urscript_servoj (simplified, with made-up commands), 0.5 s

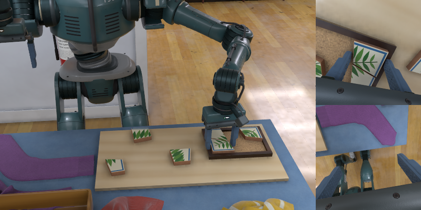R joints 118 56 -91 116 -65 103 -117, 366 -226 270, 0 0 -100, 0 -100 0, 110. L joints 66 52 -66 84 75 -93 29, 515 336 38, 1 0 -100, 1 -100 0, 65. Torso joints 376. Base. Camera 1341 16 738, -83 14 -55, 17 99 -1
right: servoj([2.0670, 0.9800, -1.5816, 2.0244, -1.1386, 1.8031, -2.0470])
right: rq_move(0)
left: servoj([1.1512, 0.9086, -1.1501, 1.4641, 1.3103, -1.6165, 0.5066])
left: rq_move(104)
set_torso([0.376])
set_base([0.000, 0.000, 0.0000])

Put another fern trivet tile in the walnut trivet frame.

right: servoj([2.0665, 0.9804, -1.5818, 2.0241, -1.1390, 1.8029, -2.0479])
left: servoj([1.1877, 0.8888, -1.1375, 1.4793, 1.3204, -1.6685, 0.5281])
left: rq_move(97)
set_base([0.000, 0.000, 0.0001])
